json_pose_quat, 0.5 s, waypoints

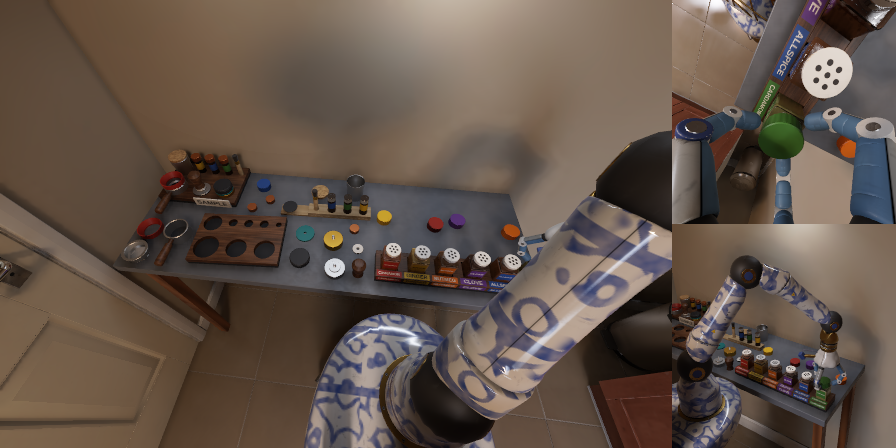R 376 -311 912, -5 0 -100, 100 -1 -5, 53, tips 0 -36 137, 30 16 136, -30 16 135. Base. Camera 12 159 1519, 58 7 -81, 11 -99 0
{"arm": {"position": [0.376, -0.311, 0.912], "rotation": [0.020, -0.709, -0.705, 0.017], "gripper": 0.053, "thumb": [0.000, -0.036, 0.137], "index": [0.030, 0.016, 0.136], "middle": [-0.030, 0.016, 0.135]}, "base": [0.000, 0.000, 0.000]}

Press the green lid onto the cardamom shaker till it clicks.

{"arm": {"position": [0.375, -0.310, 0.932], "rotation": [0.000, -0.709, -0.705, -0.002], "thumb": [0.000, -0.035, 0.136], "middle": [-0.030, 0.017, 0.135]}}
